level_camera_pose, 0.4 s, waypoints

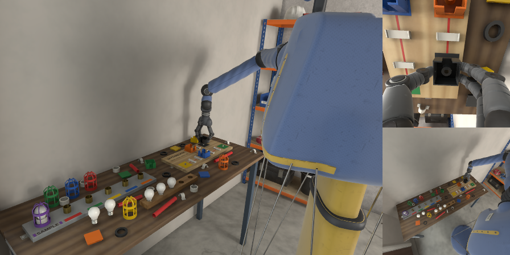R 130 677 1762, 1 100 2, -75 -1 66, 51, tips 0 -37 176, 15 37 178, -15 37 178. Base. Camera 744, 2 32 95, 100 -5 0
R533669690501600502425499566051t500500500i500500500m500500500 B500500500

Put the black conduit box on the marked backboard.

R532671690501600500424501565037t500530490i500476494m500476493
